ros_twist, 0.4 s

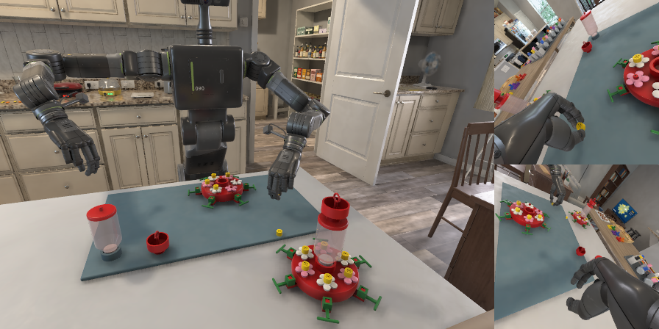R 408 -409 164, -1 1 -100, 71 70 0, 24, tips 15 27 125, 23 66 125, 6 67 125, -10 40 66, -22 39 60. L 526 114 67, 0 0 -100, -66 75 0, 8, tips 15 -34 124, 24 -59 126, 7 -57 125, -10 -41 60, -21 -40 55. Base. Camera 1160 -194 462, -87 29 -39, 31 95 2

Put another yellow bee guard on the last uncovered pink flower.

right_twist: {linear: {x: 0.000, y: 0.000, z: 0.000}, angular: {x: 0.00, y: 0.00, z: 0.00}}
right_gripper: {position: 0.025}
right_thumb: {thumb_x: 0.000, thumb_y: 0.000, thumb_z: 0.000}
right_index: {index_x: 0.000, index_y: 0.000, index_z: 0.000}
right_middle: {middle_x: 0.000, middle_y: 0.000, middle_z: 0.000}
right_ring: {ring_x: 0.000, ring_y: 0.000, ring_z: 0.000}
right_little: {little_x: 0.000, little_y: 0.000, little_z: 0.000}
left_twist: {linear: {x: -0.139, y: -0.160, z: 0.048}, angular: {x: 0.00, y: 0.00, z: 0.00}}
left_gripper: {position: 0.000}
left_thumb: {thumb_x: 0.001, thumb_y: -0.003, thumb_z: 0.000}
left_index: {index_x: 0.000, index_y: 0.003, index_z: 0.001}
left_middle: {middle_x: 0.000, middle_y: 0.000, middle_z: 0.000}
left_ring: {ring_x: 0.000, ring_y: -0.001, ring_z: -0.003}
left_little: {little_x: -0.002, little_y: -0.003, little_z: -0.006}
cmd_vel: {linear: {x: 0.000, y: 0.000}, angular: {z: 0.000}}
